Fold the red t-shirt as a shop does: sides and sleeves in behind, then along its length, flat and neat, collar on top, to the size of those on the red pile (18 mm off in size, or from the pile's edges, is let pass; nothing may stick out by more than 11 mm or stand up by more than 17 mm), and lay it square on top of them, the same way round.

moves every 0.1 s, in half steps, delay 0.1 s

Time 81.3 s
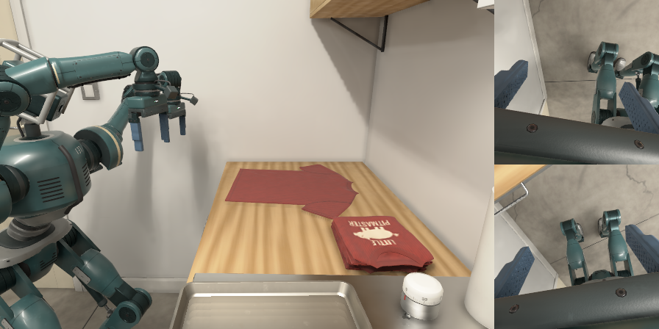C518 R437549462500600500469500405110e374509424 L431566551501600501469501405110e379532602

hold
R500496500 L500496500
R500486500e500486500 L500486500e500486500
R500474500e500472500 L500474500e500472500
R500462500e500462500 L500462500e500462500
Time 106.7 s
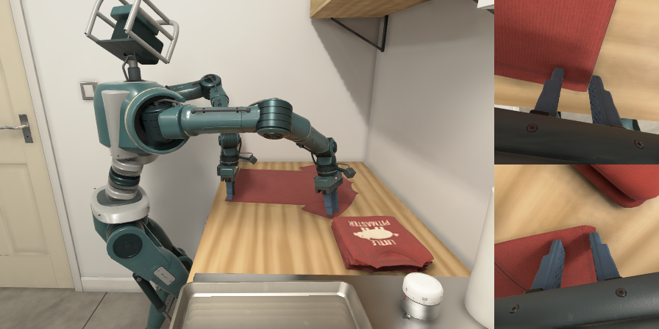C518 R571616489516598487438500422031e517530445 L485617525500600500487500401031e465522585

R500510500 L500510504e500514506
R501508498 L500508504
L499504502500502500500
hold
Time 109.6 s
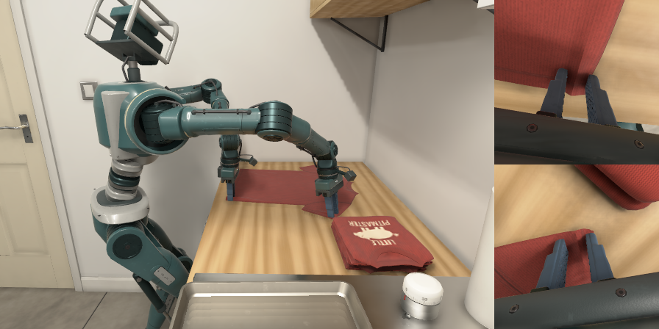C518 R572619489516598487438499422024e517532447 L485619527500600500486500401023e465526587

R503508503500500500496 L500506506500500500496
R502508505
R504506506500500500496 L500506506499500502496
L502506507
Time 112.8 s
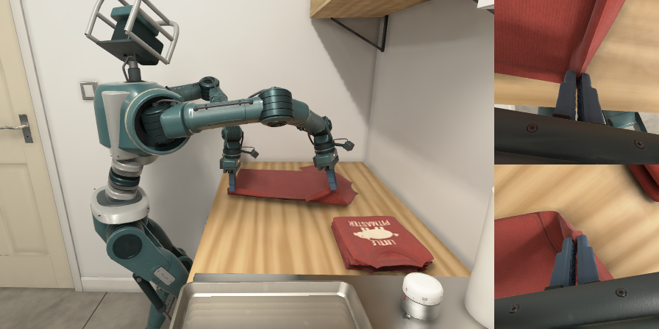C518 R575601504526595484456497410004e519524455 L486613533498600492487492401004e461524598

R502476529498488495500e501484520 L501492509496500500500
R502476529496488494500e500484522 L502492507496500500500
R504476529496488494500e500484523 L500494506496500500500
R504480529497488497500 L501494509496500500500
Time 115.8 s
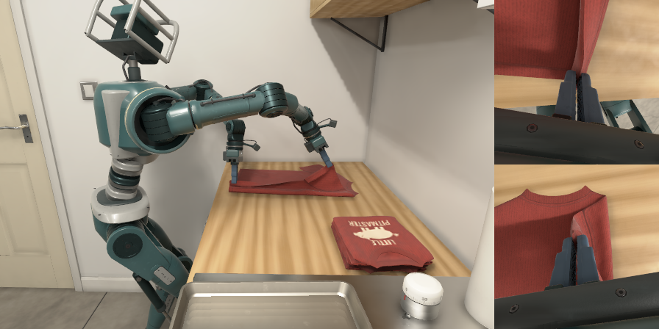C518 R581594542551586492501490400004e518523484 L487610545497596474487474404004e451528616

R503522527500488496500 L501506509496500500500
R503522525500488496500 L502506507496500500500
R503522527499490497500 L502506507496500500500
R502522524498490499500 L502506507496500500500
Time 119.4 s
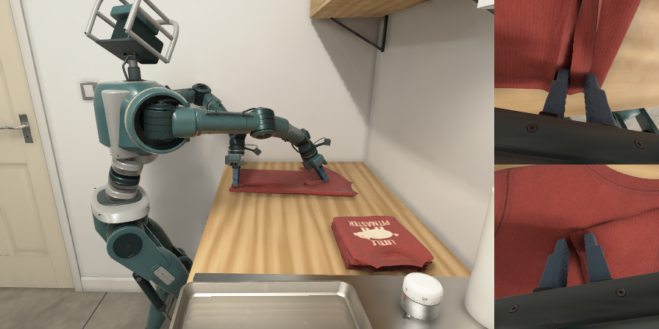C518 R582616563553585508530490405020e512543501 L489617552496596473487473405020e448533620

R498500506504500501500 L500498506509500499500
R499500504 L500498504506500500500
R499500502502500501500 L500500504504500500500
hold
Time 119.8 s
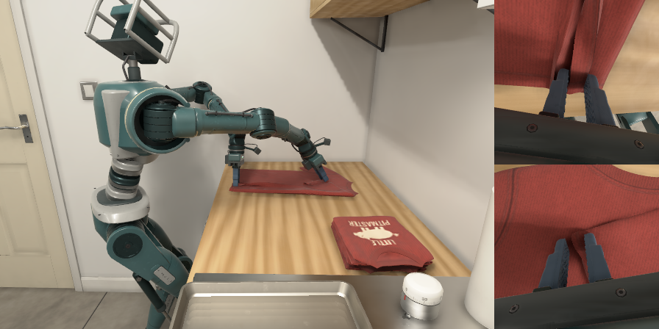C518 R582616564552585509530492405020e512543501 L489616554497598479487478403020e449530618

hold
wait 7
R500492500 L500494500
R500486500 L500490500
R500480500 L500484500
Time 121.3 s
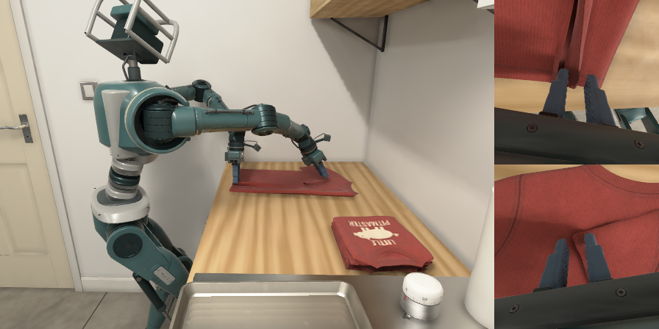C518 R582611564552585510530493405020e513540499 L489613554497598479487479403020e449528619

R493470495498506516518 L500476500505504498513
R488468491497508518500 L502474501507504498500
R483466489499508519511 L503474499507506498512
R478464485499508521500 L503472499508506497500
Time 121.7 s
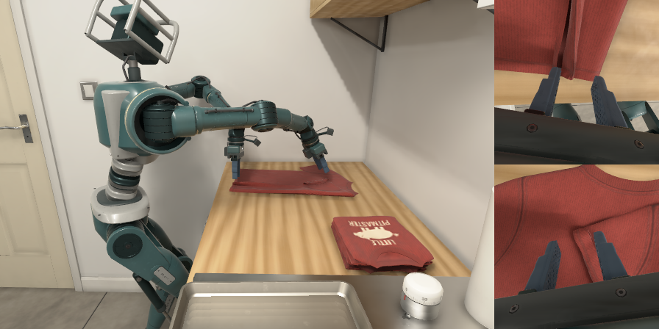C518 R580605563543590507526495404041e513537500 L489607554498598482485482403038e449523618

R473464481497508520512 L501472496510506497513
R467464479497510520500 L501472496510506497500
R466466477499510521511 L502472494508506497512
R465466474499508519500 L502472494508504497500
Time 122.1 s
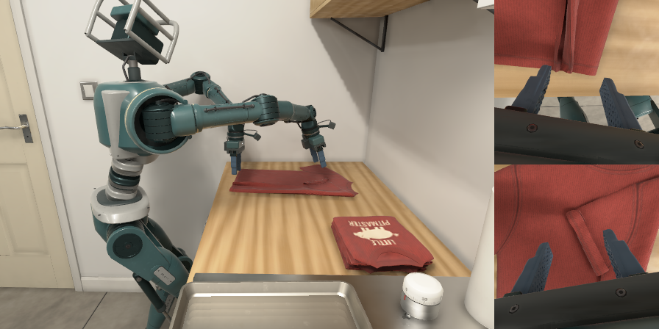C518 R574597559530595504521497402062e515532497 L489601553500599489480489403059e449519616

R461466473497508518508 L502474494507504498510
R461466473497508518500 L503476493507504498500e504474482
R461468473497506518507 L503476493507504498507
R463472473498506516500 L503478493507504498500
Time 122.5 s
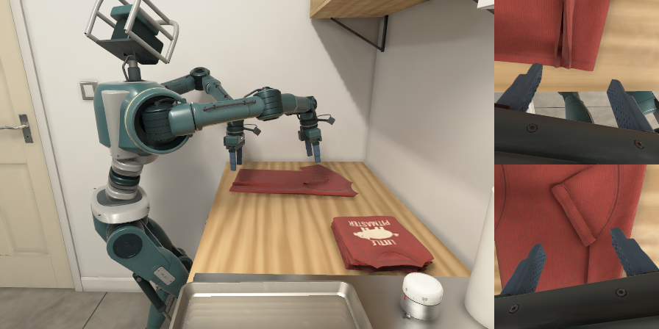C518 R566590554517599502515499401078e517527490 L490596552501600494476494403078e450514613

R466474477499506515504 L503480493505504498505
R469476480500506513500e503478475 L502482494505504498500
R473480481498504510500 L501486496
R483488487 L501492496503502499500
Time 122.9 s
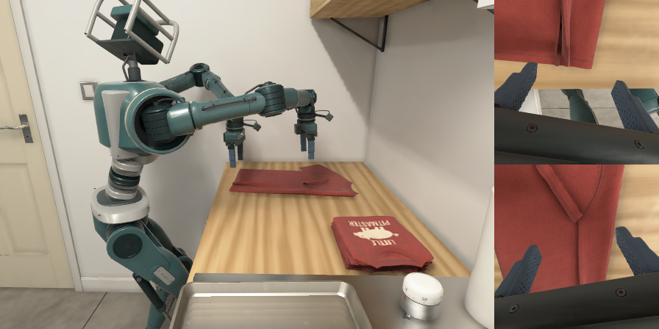C518 R559584549506600501510500401090e518522484 L490591550503600498473499404090e451510610

hold
hold
hold
R507510505501498498497 L498506499499498502460
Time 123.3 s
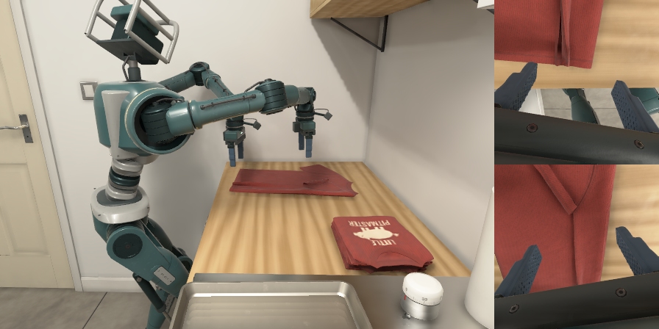C518 R557582547504600500510500400090e518521482 L490590550504600499473500404090e451509609

R515520510502494494493 L498512499499498502460
R524528515504490491500 L499516497500498500460
R528532517504488489494 L498520495500496500460
R532538518506488485500 L496524494499494502460
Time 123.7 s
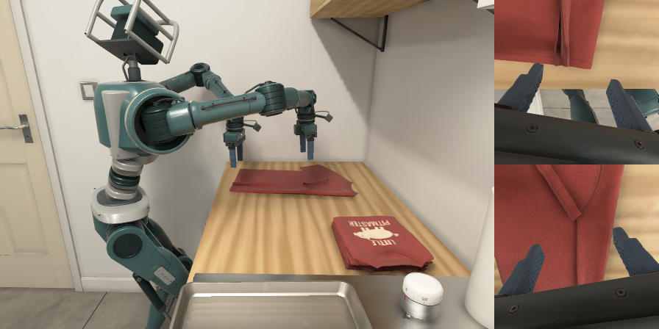C518 R560586549507600502514501401083e518523483 L490592550503600499474500403072e452510609

R535542520506486483493 L498526495499494502460
R535544522506482483500 L497528497502494501460
R535546522507482481492 L497532497502494501463
R533546521508480479500 L498534495499494502500
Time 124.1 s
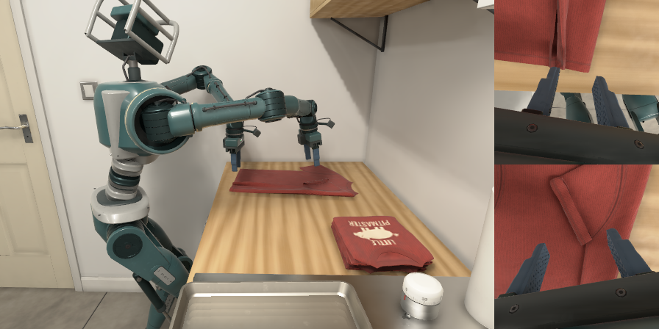C518 R567595553518598507525502403069e518528486 L489598549502600500478500402036e453513608

R529546519506480479492 L498534495499492502500e510514491
R524542515507480477500 L497534497499492502500e510512491
R519542512508480479497 L499532497499492502500
R512538507506484483500 L498532499
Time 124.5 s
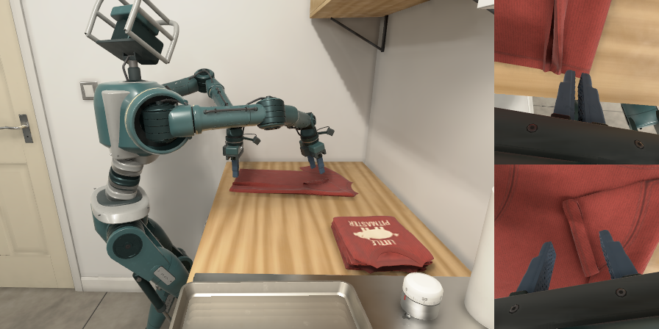C518 R573604557532594514539501408053e518534487 L489605548500600500483500401006e456517606

R505536504504490489500 L498532499502496501500
R501530503502494494500 L500528500
R500528500 L500526500
R500524500 L500522500
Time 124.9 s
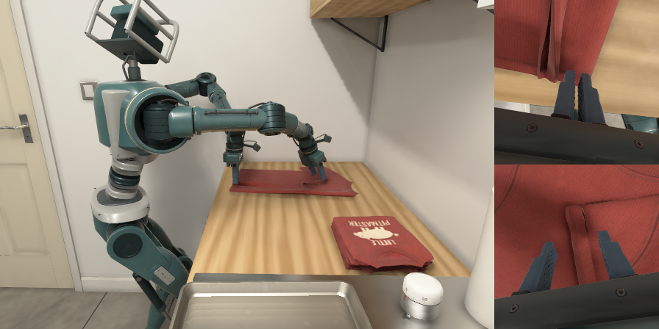C518 R575612558538590520547500412050e518538485 L489612548500600500487500401006e457521604

R500518500 L500518500
R501514498 L500516500
R501510498 L500512500
R500506500
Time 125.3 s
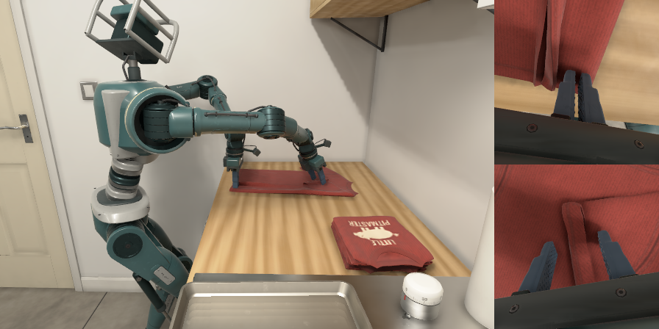C518 R575616558538590520548500412050e518540486 L489616548500600500487500401006e458523604

hold
L500500500
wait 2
R499498502 L500500504
R497496501503500499500 L501500509
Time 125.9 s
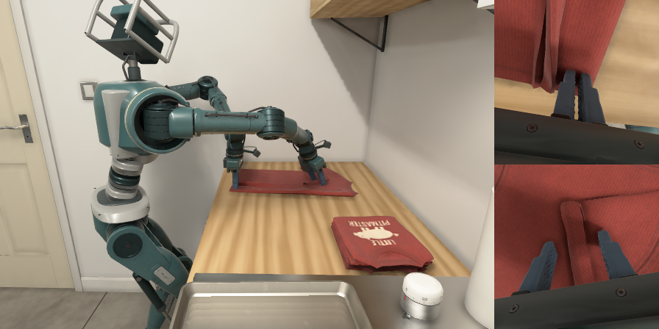C518 R575617558538590520547500412050e518541486 L489617548500600500487500401006e458524604

R497496503 L502500511
R499498502 L502500511
R498498506 L501500513
R495498509 L503500516
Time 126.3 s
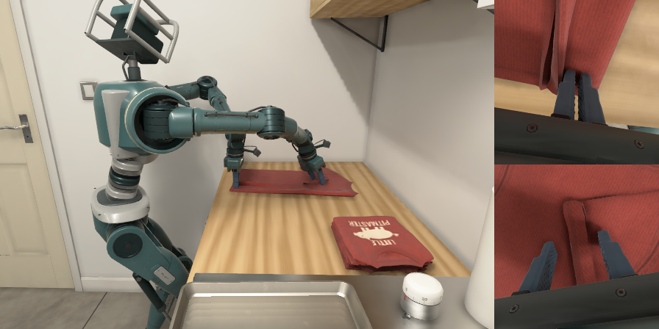C518 R575616558539590521548500412050e518540486 L489617550500600500487500401006e457524605

R491498512 L503500516498500499500
R491500514 L504500517
R490502515 L503500516
R491502518 L504500517
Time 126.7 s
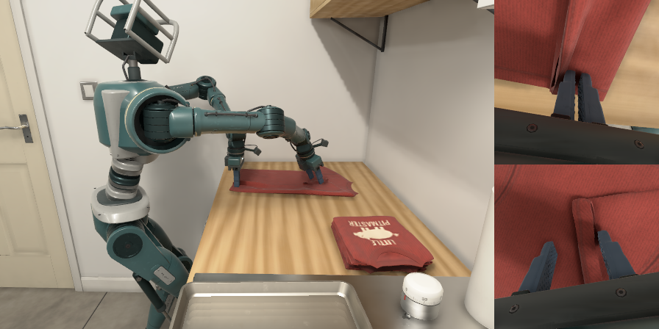C518 R573616561539590521548500412050e518540487 L490617553500600499487499401006e456524608

R491500518 L504500517
R488500519 L506498517e497496503
R488500521 L506498517e497496503
R488500521 L507498520e495498507
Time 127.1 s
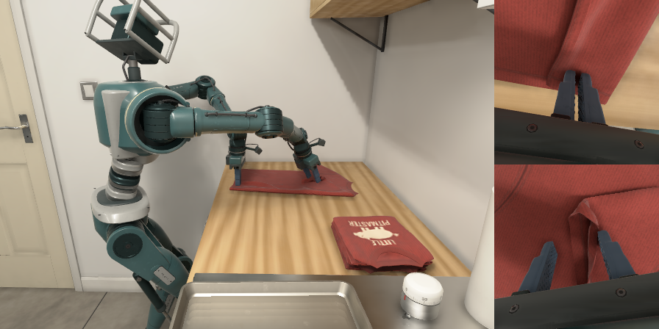C518 R571616565539590521547501412050e517541491 L491617557500600499487499401006e455524610

R490500520 L506500519
R491502518 L504500517
R492502514 L506500513
R491500514 L507498511
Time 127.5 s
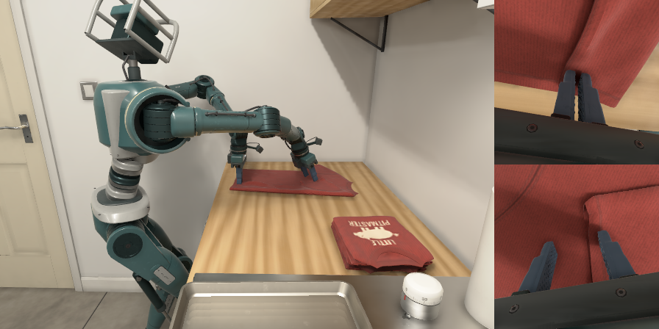C518 R569616569539590521548500412050e515541494 L492616561500600499487499401006e453523612

R494494511 L505492510
R495488509 L503488508
R497484507 L502484505
R495486507 L502484505
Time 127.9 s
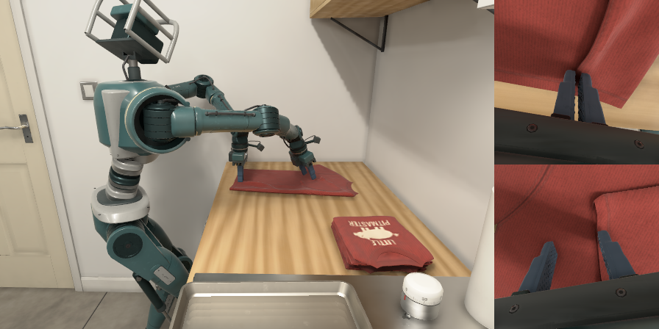C518 R567615571539590521547501412050e515541496 L493615563500600499487499401006e452523613

L501490503
R499496502
hold
L500500500
hold
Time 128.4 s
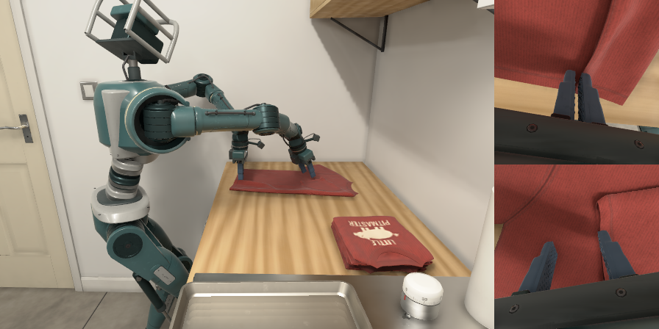C518 R567613572539590521547501412050e515540496 L493613563500600499487499401006e452522614

hold
hold
hold
R500498500
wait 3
L494500498
L489500494
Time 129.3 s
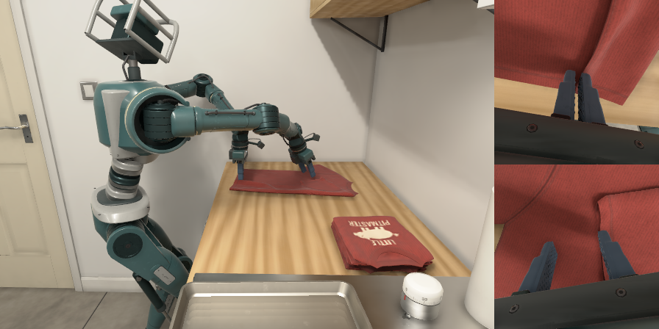C518 R567613572539590521547501412050e515539496 L493613563500600499487499401006e452522614

L486502491
L485504490502500501500
L486504492
L489506496
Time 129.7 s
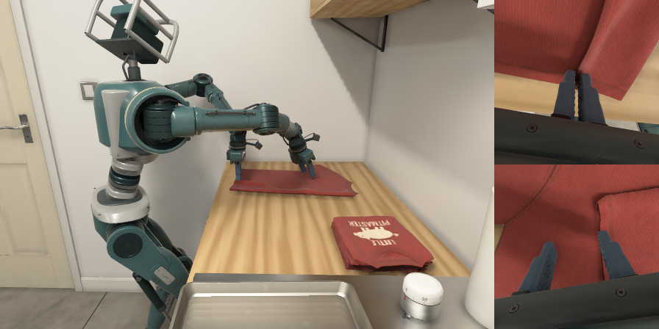C518 R567613572539590521547501412050e515539496 L491613561500600500487500401006e452521613

L493508497
L496512499
L498514499
L499514502
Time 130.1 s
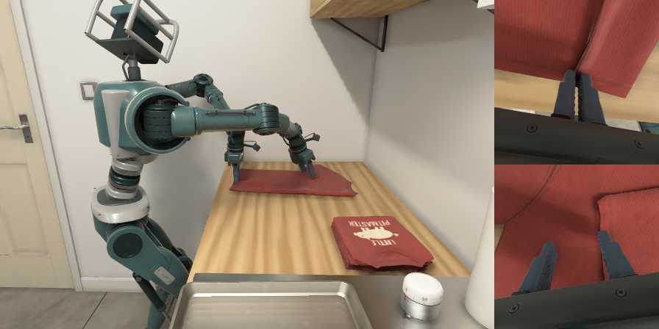C518 R567613572539590521547501412050e515539496 L489615561500600500487500401006e452522613

L499512502
L499510502e505502493
hold
L500502500
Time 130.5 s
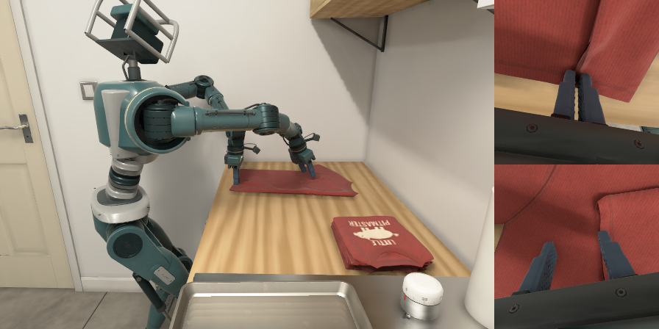C518 R567613572539590521547501412050e515540496 L489618561500600500487500401006e453523613

hold
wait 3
R499494502499502502500 L500496500
R497488501499504502503 L500492500
R497480503499504502500 L500486500
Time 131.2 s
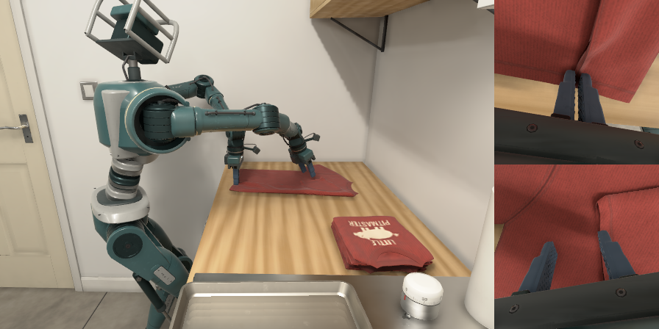C518 R567613572538590521547501412050e515539496 L489617561500600500487500401006e453523613

R496476500497504503503 L500480500500500500503
R495470502496506505500 L500474500
R495466502498508506504 L500470500501500498517
R494462504498508506500 L502466501500500496500
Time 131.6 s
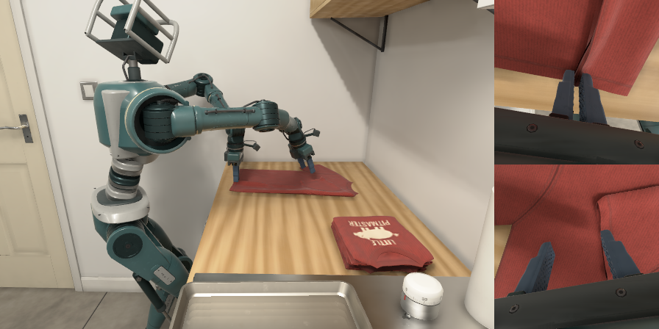C518 R566608573537591518544500410056e514537497 L489613561500600500487500401008e452521613

R494460504498508506503 L502462501498500493523
R494458504496508505500 L502460501498500493500
R493460502495510507503 L502460501500500494520e485470505
R492462503497510507500 L502460501500500496500e486470503
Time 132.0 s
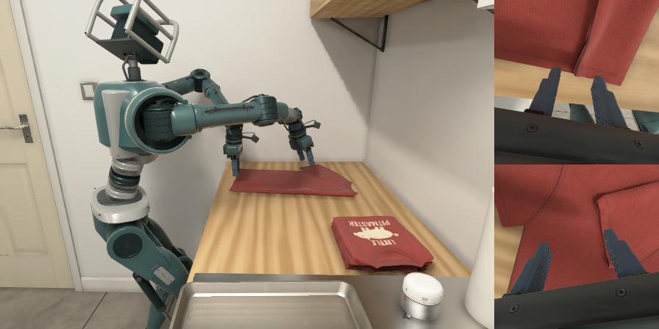C518 R565599574534593515538500408063e513533499 L489606561504600499486500401040e449516616

R495464502498508506500 L501462503500500496515
R495468502497506503500 L501464503500500496500
R495474502497506503504 L501468503500500496508
R497478503499504504500 L502474501500500496500
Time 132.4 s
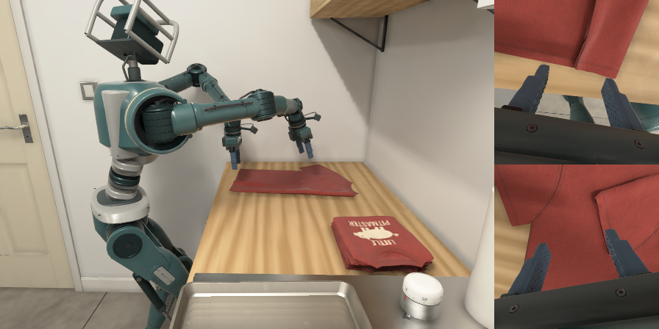C518 R564591574531594511532500405066e512529502 L489597561508600499486500401064e446511617

R499484502499504504500 L502482501
R500492500499502502500 L500490500
L500496500
R500500500
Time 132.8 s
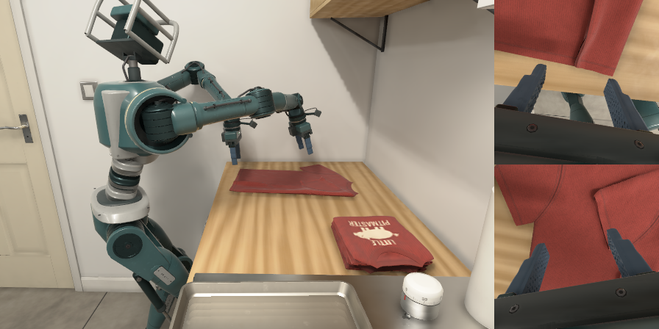C518 R563588574529595509530500404070e511528504 L489593562510599499486500401070e444508618

hold
R498500499 L502500501
R495500492500496500500 L508500507499496497500
R490500481501492498500 L514500514499492497500
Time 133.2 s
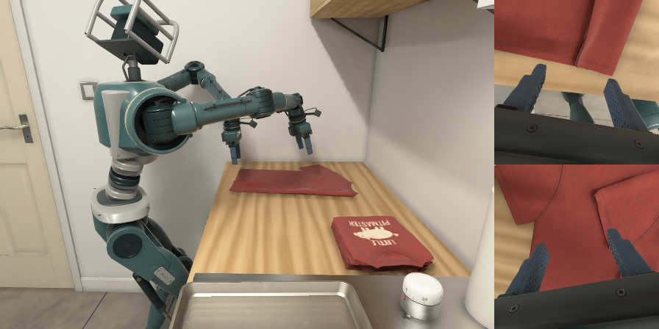C518 R563588574529595509530500405070e511528504 L490593562510599499487500401070e444508618

R482500474501490498500 L521498523501488496500
R475502469500488500500 L526498527501484496500
R469502463500484500500e520476441 L533496532502482494500e498496499
R464502459501480498500 L535498537502480494500e498494499
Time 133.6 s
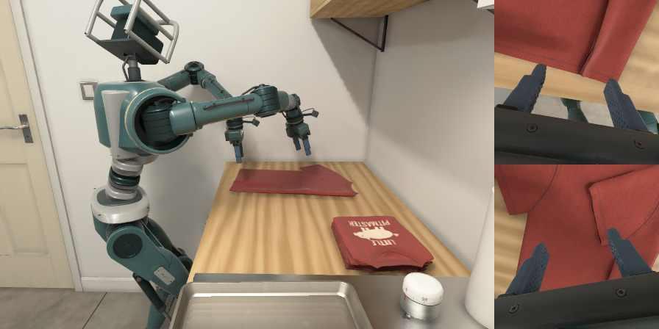C518 R559588570529595511536500407070e515525494 L494593566513599500495501400070e443509619

R459502457503478499500 L540496541502478494500
R454502457502478501500 L546494543502476494500
R450502458500476500500 L548494548503474493500
R447502459501474498500 L550496549503472493500
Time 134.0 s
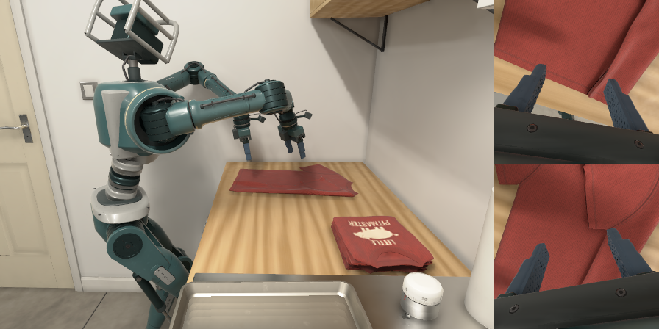C518 R551589561528594517550501414070e518521480 L502592574516599503511502401070e443509619

R443502459501474498500 L552496554505470493500
R441502463501474498500 L555494553505470493500e511502489
R439504469501472498500 L554494555504472491500e511502489
R436504472502472501500 L554492555504472491500
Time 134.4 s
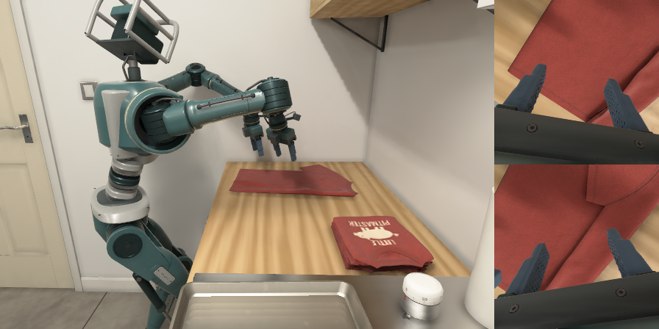C518 R539589553526594523566500425070e519519467 L514591585519598510532503405070e445510618

R434502475502474501500 L552494554504472491500
R433502479501474498500e497492473 L551494551503470493500
R434502484501476498500e497490480 L548496548503472493500
R435502486500478500500 L545496545503476493500
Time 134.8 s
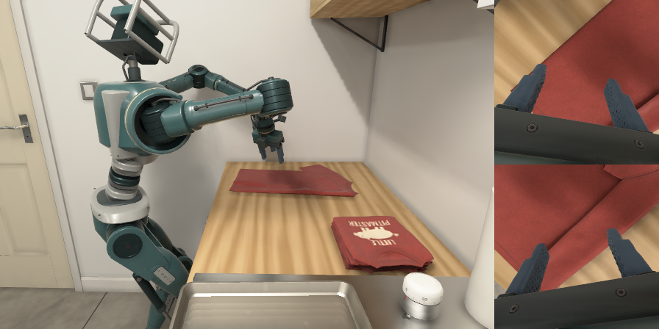C518 R525589548522593529580500439070e518518460 L525589596522596516552502414070e448513615

R440504488502480501500 L542496542503478493500
R445502492502480501500 L539494538503480493500
R449502494500482500500 L532496534502482494500
R456502498500486500500 L528496528501484496500
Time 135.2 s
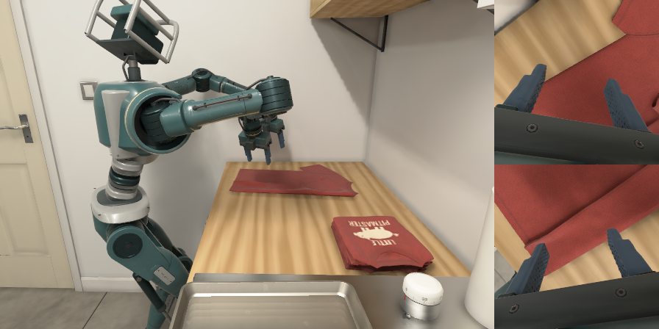C518 R512590546517593533588500453070e518518457 L534589605524595522566501425070e452517612

R464502499500488500500 L523498524501486496500
R472502500500490500500 L519498518501490496500
R484500498 L509498510
R494500500
